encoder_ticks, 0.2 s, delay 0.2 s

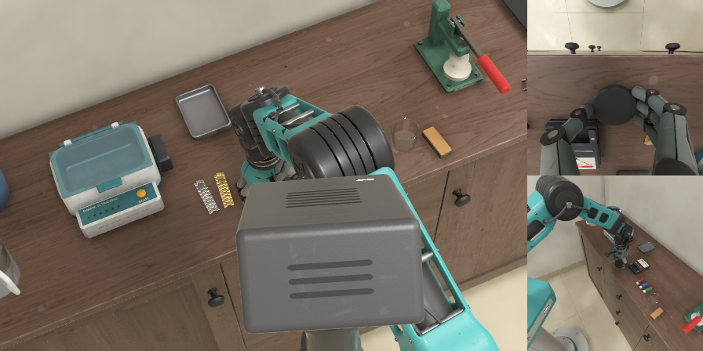R joints -52 57 80 -1 43 -86, 376 457 30, -1 0 -100, -75 66 1, 53, tips 0 -35 122, 19 27 123, 0 33 123, -19 28 123. Camera -247 96 1244, 46 27 -85, 39 -92 -8
1460,2702,2954,2036,2540,1065,53,0,-35,122,19,27,123,0,33,123,-19,28,123

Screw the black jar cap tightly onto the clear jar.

1524,2636,2948,2037,2613,848,38,0,-25,121,19,26,123,0,23,122,-19,24,123
